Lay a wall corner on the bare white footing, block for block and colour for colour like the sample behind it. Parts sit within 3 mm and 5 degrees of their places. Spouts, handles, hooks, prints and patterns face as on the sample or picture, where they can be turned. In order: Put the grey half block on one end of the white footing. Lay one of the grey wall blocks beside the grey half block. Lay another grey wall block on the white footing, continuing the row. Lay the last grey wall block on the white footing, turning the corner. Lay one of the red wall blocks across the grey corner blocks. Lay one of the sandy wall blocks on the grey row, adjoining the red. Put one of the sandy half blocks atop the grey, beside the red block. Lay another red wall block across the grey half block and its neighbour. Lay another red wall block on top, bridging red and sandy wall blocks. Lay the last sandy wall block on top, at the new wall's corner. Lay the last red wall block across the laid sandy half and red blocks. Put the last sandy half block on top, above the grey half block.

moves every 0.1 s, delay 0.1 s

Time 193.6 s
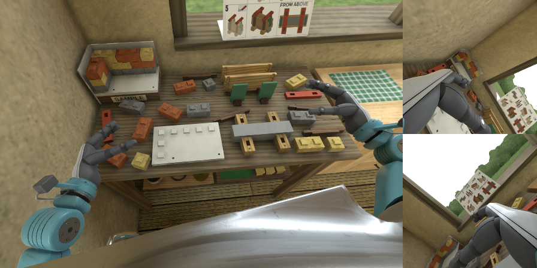C557 R575587338405498532532506595096t515488623i521606624m504606625e586601233 L449593311570499571567467433096t515512623i521394624m504394625e431601189

hold
R500502500 L500502500
R500508500e500507500 L500508500e507508500
R500515500e500515500 L500516500e511516500
R500522501e499521501 L500522500e511521500
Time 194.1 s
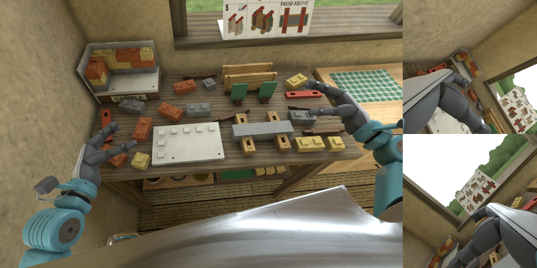C557 R575588337405498532532506595096t515488623i521606624m504606625e586601233 L450594310570499571567467433096t515512623i521394624m504394625e433601189

R500526501e497522501 L500526501e508521500
R500526500e497522501 L500526500e506520500
R500523500e498521500 L500523500e505520500
R500521500e499521500 L500520500e505520500
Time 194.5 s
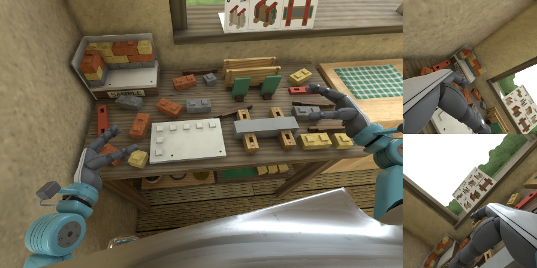C557 R576589335405498532532506595096t515488623i521606624m504606625e586601231 L450595309570499571567467433096t515512623i521394624m504394625e436601187

R500522500e499521500 L500521500e504520500
R500521500e499521500 L500521500e504520500
R500521500e499521500 L500521500e504520500
R500521500e499521501 L500521500e504520500
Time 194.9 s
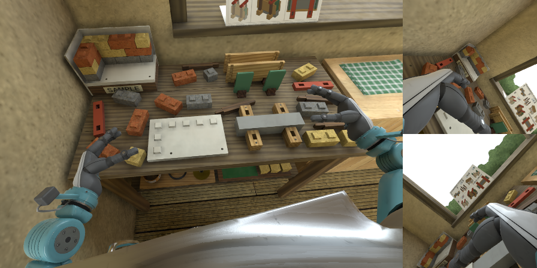C557 R576589333405498532532506595096t515488623i521606624m504606625e586601229 L451595306570499571567467433096t515512623i521394624m504394625e439600184

R500522500e498521500 L500522500e504519500
R500519500e498520500 L500519500e505519500
R500513499e500519500 L500513500e507519501
Le506511501
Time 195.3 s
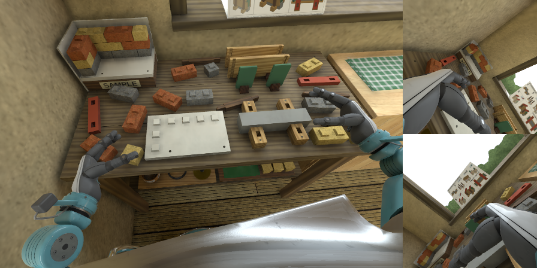C557 R577588330405498532532506595096t515488623i521606624m504606625e586600226 L451593303570499571567467433096t515512623i521394624m504394625e441599182

hold
hold
R500501500
L500501500
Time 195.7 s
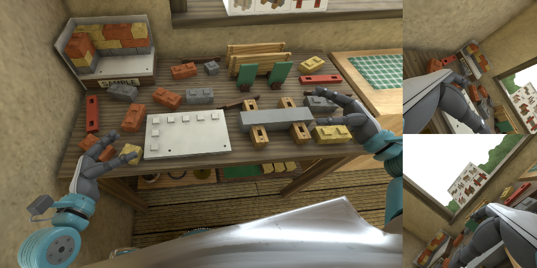C557 R577587329405498532532506595096t515488623i521606624m504606625e586600226 L451593303570499571567467433096t515512623i521394624m504394625e442599181

hold
B501497502
B503489509
B508476519
B512463530
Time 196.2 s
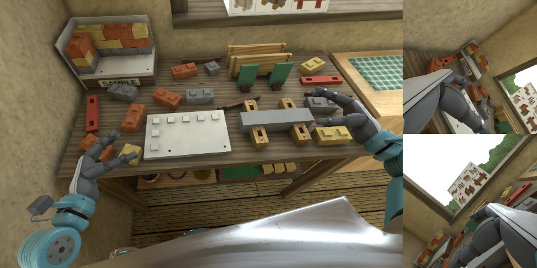C557 R577587330405498532532506595096t515488623i521606624m504606625e588600228 L452593303570499571567467433096t515512623i521394624m504394625e445599182

B516453538
B518447543
B520444546
B520444546
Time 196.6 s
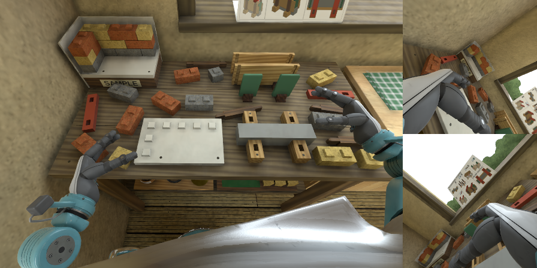C557 R577587330405498532532506595096t515488623i521606624m504606625e589600230 L451593303570499571567467433096t515512623i521394624m504394625e446599182

B518448543
B515454537
B512464530
B508476521
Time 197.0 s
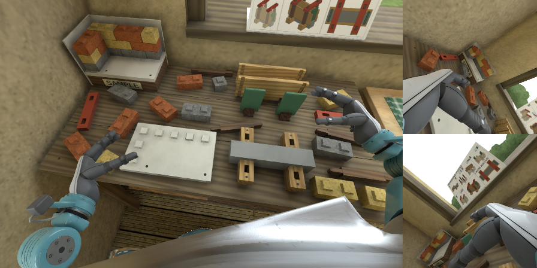C557 R577587330405498532531506595096t515488623i521606624m504606625e587600228 L451593303570499571567467433096t515512623i521394624m504394625e444599182

B504489510
hold
hold
hold
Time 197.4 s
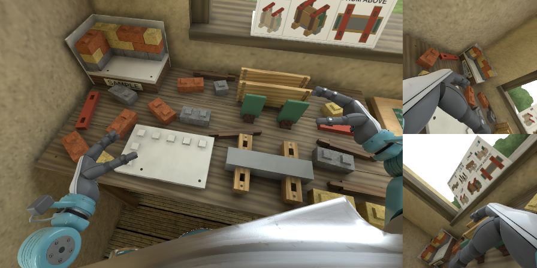C557 R577587330405498532531506595096t515488623i521606624m504606625e586600226 L451593303570499571567467433096t515512623i521394624m504394625e442599181

hold
hold
hold
R497499503500500497500t500504501i500497501m500496500
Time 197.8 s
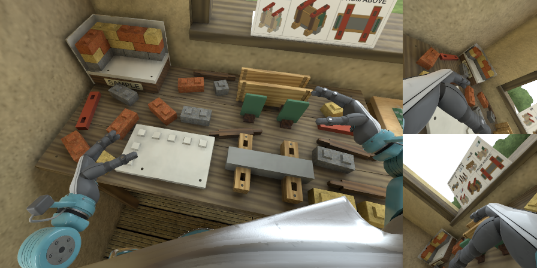C557 R577587330405498532532506595096t515488623i521606624m504606625e586600226 L451593303570499571567467433096t515512623i521394624m504394625e442599181

R494499506500499494500t500509501i500491501m500491500
R490498511500499489500t500511501i500489501m500488500
R486497515500499484500t500513500i500488500m500488500
R482496518499499482500t500512500i500489500m500488500
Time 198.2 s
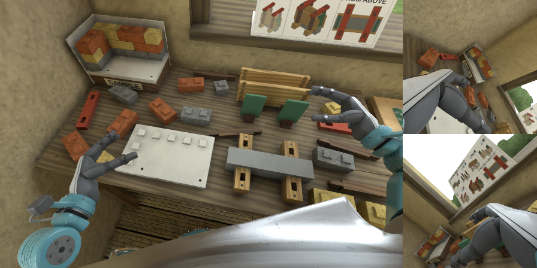C557 R574587333405509531531502595084t515498624i521595626m504597625e590599229 L451593303570499571567467433096t515512623i521394624m504394625e442599181

R481497520499498481500t500505500i500497500m500498500
R481497520500498480500t501518500i500488500m500493500
R481497520500498480500t500502500i500498500m500497500
R481498519499498481500t500511500i500494500m500495500
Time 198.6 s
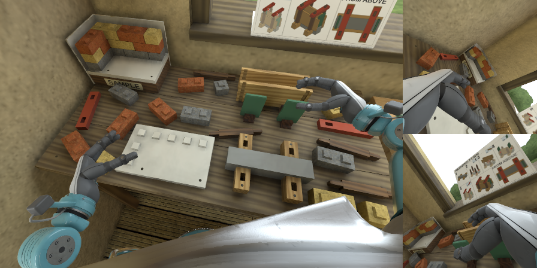C557 R566587341411536528528495596060t516511625i521585626m504588625e599595237 L451593303570499571567467433096t515512623i521394624m504394625e442599181

R480498519499498481500t499494500i500503500m500499500
R480499519500499480500
R480499520500499480500
R480500520500498481500
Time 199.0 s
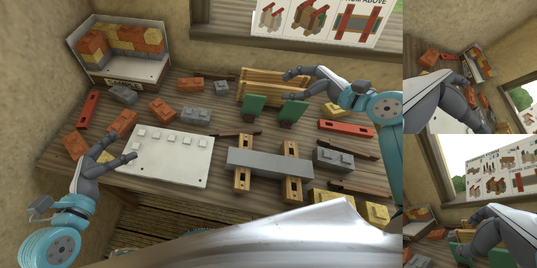C557 R558587349424560525523488597061t515509625i521586626m504586625e604592251 L451593303570499571567467433096t515512623i521394624m504394625e442599181

R480500519500498481500
R480501519499499480500
R480501519499499480500e492493541
R480502520500498481500
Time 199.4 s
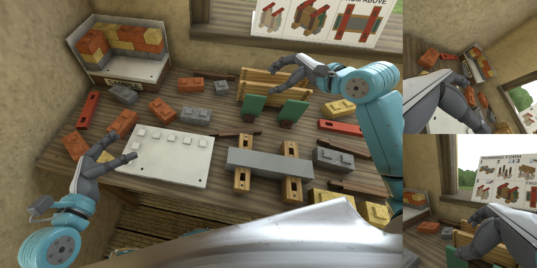C557 R550588357443579523516484597063t515508625i521586626m504586625e603589268 L451593303570499571567467433096t515512623i521394624m504394625e442599181

R480503520500498481500
R479503519500498480500
R479504519500498480500
R479505519500498481500
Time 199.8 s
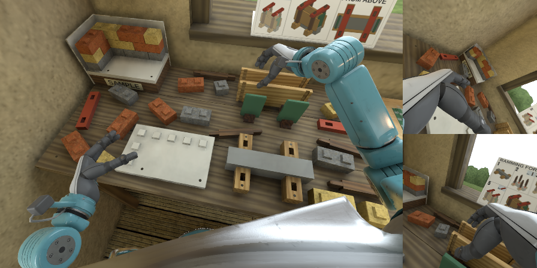C557 R542590366467592521508480598063t515508625i521586626m504586625e596585284 L451593303570499571567467433096t515512623i521394624m504394625e442599181

R479506519499498481500
R478507519499498481500
R478508519500498481500
R478510519500498481500
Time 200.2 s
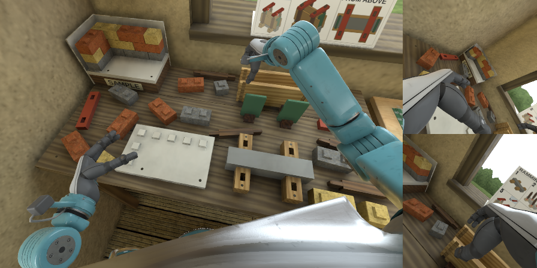C557 R534593374494598519500481598063t515508625i521586626m504586625e584582296 L451593303570499571567467433096t515512623i521394624m504394625e442599181

R479512519500498480500
R479515520500498480500
R478518520500498481500
R478523519500498481500
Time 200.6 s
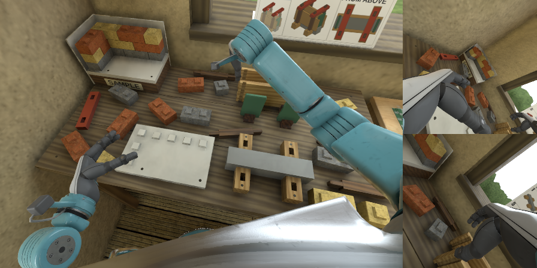C557 R527598382522596519492482598063t515508625i521586626m504586625e570578305 L451593303570499571567467433096t515512623i521394624m504394625e442599181

R480528518500498482500
R484532514500499486500
R488533510500499490500
R494527505500499495500
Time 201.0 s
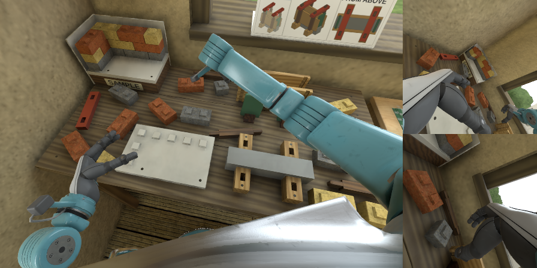C557 R520610389544588519486486598063t515508625i521586626m504586625e556576307 L451593303570499571567467433096t515512623i521394624m504394625e442599181

R498517502500499498500
R499508500
hold
R500501500
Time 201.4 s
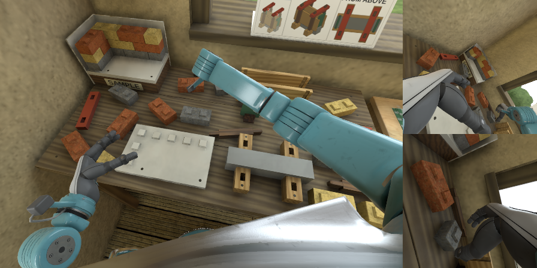C557 R519616390547586519485486598063t515508625i521586626m504586625e554577307 L451593303570499571567467433096t515512623i521394624m504394625e442599181

hold
hold
R500506500500499500500
R499513500
R500519499500499500500
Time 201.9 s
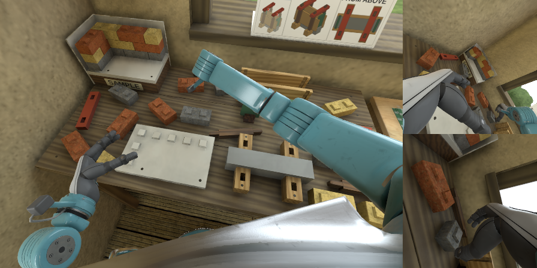C557 R519618390546586520484486598063t515508625i521586626m504586625e554578306 L451593303570499571567467433096t515512623i521394624m504394625e442599181

R500521499t500502500i500498500m500497500
R500517500t500504500i500496500m500495500
R499511500m500495500
R500507500t500504500i500496500m500495500
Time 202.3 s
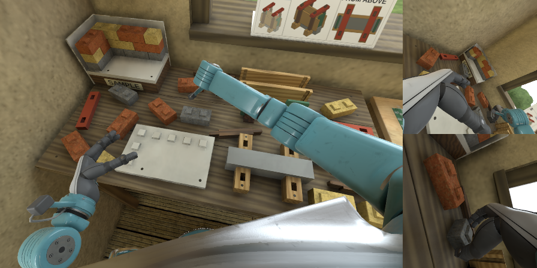C557 R519625390546586520483486598058t515510625i521584626m504583625e552579305 L451593303570499571567467433096t515512623i521394624m504394625e442599181

R500504500t500503500i500495500m500495500
Rt500504500m500495500
Rt500499500i500495500m500499500
Ri500495500
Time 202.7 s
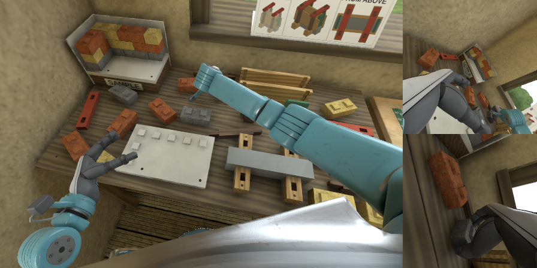C557 R519627390546586520483486598051t515512625i521579626m504579626e552579305 L451593303570499571567467433096t515512623i521394624m504394625e442599181

Ri500494500
Rt501508499i500496499m500497499
Rt502523496i500489497m500492498
Rt503537491i499481495m500488497
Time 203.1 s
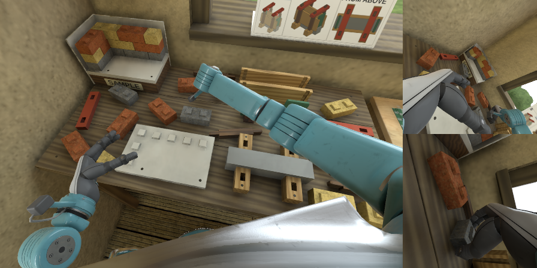C557 R519627390546586520483486598050t515512624i521576626m504578625e552579305 L451593303570499571567467433096t515512623i521394624m504394625e442599181

R500496499t503538490i499478494m500488497
R500489498500499500500t503537490i499475494m500485497
R497480491500495500500t503537490e518500501
R494473479500489500500
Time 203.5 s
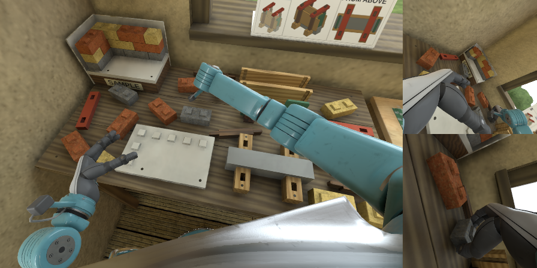C557 R519624389546586521482486597047t515514624i521575625m504577625e555579305 L451593303570499571567467433096t515512623i521394624m504394625e442599181

R493472470500485500500t503538489
R491477465500482500500
R491484462500481500500
R491488461500481500500
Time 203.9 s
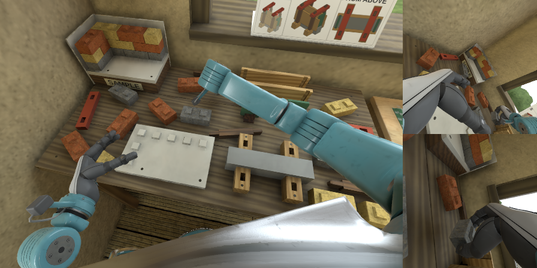C557 R515614377540586531460486591047t515514624i521575625m504576626e569582301 L451593303570499571567467433096t515512623i521394624m504394625e442599181

R491491462500481500500
R491493463499481500500
R491495463499481500500e524498492
R491496462500481500500e523497492
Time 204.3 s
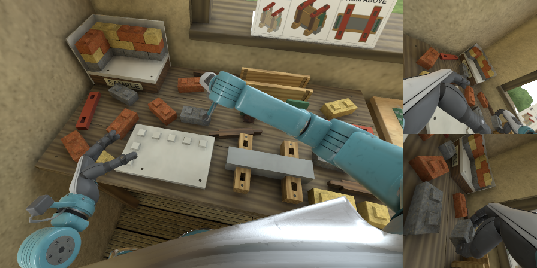C557 R511610361530586541437486577047t515514624i521575625m504576626e580583297 L451593303570499571567467433096t515512623i521394624m504394625e442599181

R490498462500481500500e521498492
R491499463500481500500e519498492
R491500464499481500500e518497492
R492501464499482500500e517496492
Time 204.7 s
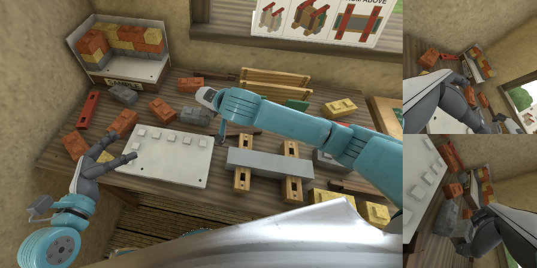C557 R507609346518586548419485556047t515514624i521575625m504576626e589582293 L451593303570499571567467433096t515512623i521394624m504394625e442599181

R491504463500482500500e516496492
R491506463500481500500
R492508467500482500500t501538489
R494510472500485500500
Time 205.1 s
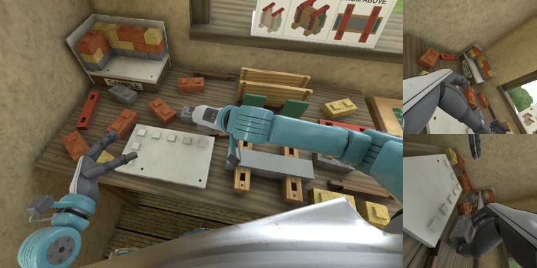C557 R502612331504586551406486532047t515514624i521575625m504576626e595581290 L451593303570499571567467433096t515512623i521394624m504394625e442599181

R496512480499490500500
R498512489499495500500
R499509497500498500500
hold
